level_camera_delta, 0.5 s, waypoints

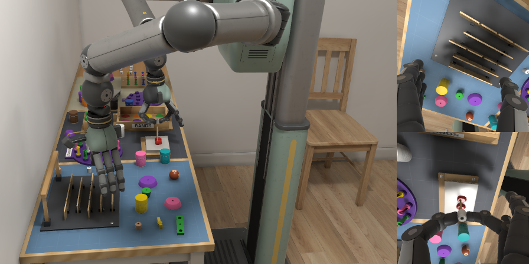R -108 632 1330, 5 100 2, 95 -5 32, 9, tips 0 -15 128, 23 78 145, 0 11 130, -23 78 145. L -222 612 963, 1 100 1, -50 0 86, 126, tips 0 76 145, 23 -74 147, 0 -74 147, -23 -74 147. Base. Camera 723, 2 44 90, 100 -5 0

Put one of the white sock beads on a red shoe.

R500507498500500500491t500502498i500501500m500495497r500500500 L500500501 B500500500
